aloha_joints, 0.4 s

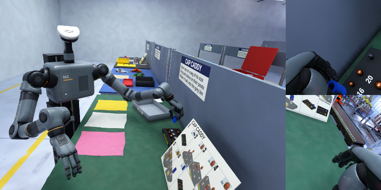R joints 13 27 -7 118 19 -89 21, 568 -273 130, 0 0 -100, 100 0 0, 96, tips 17 -13 122, 29 106 123, 6 107 125, -18 107 121. L joints 26 38 -3 90 18 -85 37, 643 442 140, -2 0 -100, -86 -50 1, 20, tips 17 -26 123, 25 -63 124, 6 -63 125, -14 -43 56. Torso joints 666. Base. Camera 1164 -516 665, -62 71 -33, 74 67 6
[0.457, 0.663, -0.052, 1.569, 0.307, -1.478, 0.647, 0.21, 0.017, -0.026, 0.123, 0.025, -0.063, 0.124, 0.006, -0.063, 0.125, -0.014, -0.043, 0.056, 0.231, 0.475, -0.121, 2.057, 0.339, -1.555, 0.372, 1.00, 0.017, -0.013, 0.122, 0.029, 0.106, 0.123, 0.006, 0.107, 0.125, -0.018, 0.107, 0.121, 0.666, 0.000, 0.000, 0.000]

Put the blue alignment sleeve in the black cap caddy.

[0.679, 0.600, -0.181, 1.287, 0.306, -1.354, 0.608, 0.06, 0.017, -0.036, 0.121, 0.025, -0.060, 0.124, 0.006, -0.056, 0.122, -0.013, -0.042, 0.057, 0.232, 0.475, -0.121, 2.056, 0.340, -1.555, 0.372, 1.00, 0.017, -0.013, 0.122, 0.029, 0.106, 0.124, 0.006, 0.107, 0.125, -0.018, 0.107, 0.121, 0.666, 0.000, 0.000, 0.000]
